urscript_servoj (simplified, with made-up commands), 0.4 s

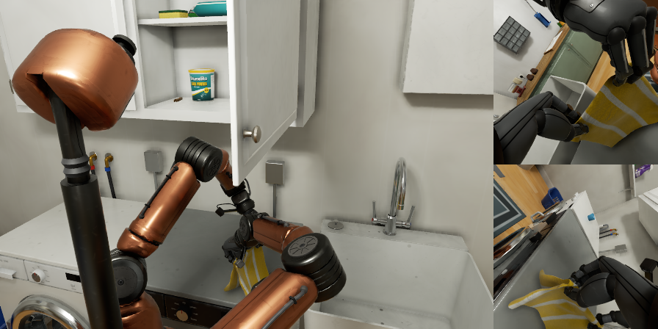R joints -9 71 53 93 -63 32 -37, 368 277 987, 28 15 -95, -44 90 1, 2, tips 13 33 103, 18 48 105, 3 47 105, -11 44 103. L joints -8 41 -56 94 -122 -70 47, 467 327 991, 1 1 -100, -43 90 0, 0, tips 12 -30 105, 16 -42 105, 4 -42 105, -10 -39 102. Torso joints 135. Camera -19 -559 1629, 43 84 -33, 89 -46 -2
right: servoj([-0.1625, 1.2322, 0.9180, 1.6263, -1.1037, 0.5670, -0.6449])
right: rq_move(250)
right: set_thumb([0.013, 0.033, 0.103])
right: set_index([0.018, 0.048, 0.105])
right: set_middle([0.003, 0.047, 0.105])
right: set_ring([-0.011, 0.044, 0.103])
left: servoj([-0.1458, 0.7150, -0.9767, 1.6320, -2.1217, -1.2204, 0.8282])
left: rq_move(255)
left: set_thumb([0.012, -0.030, 0.105])
left: set_index([0.016, -0.042, 0.105])
left: set_middle([0.004, -0.042, 0.105])
left: set_ring([-0.010, -0.039, 0.102])
set_torso([0.135])

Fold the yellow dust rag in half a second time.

right: servoj([-0.2490, 1.2894, 0.8529, 1.5748, -1.1400, 0.5173, -0.5915])
right: rq_move(254)
right: set_thumb([0.013, 0.035, 0.102])
right: set_index([0.017, 0.047, 0.104])
right: set_ring([-0.011, 0.045, 0.102])
left: servoj([-0.0416, 0.7552, -0.9524, 1.6183, -2.1010, -1.2315, 0.7383])
left: set_thumb([0.015, -0.048, 0.098])
left: set_index([0.017, -0.033, 0.101])
left: set_middle([0.003, -0.039, 0.103])
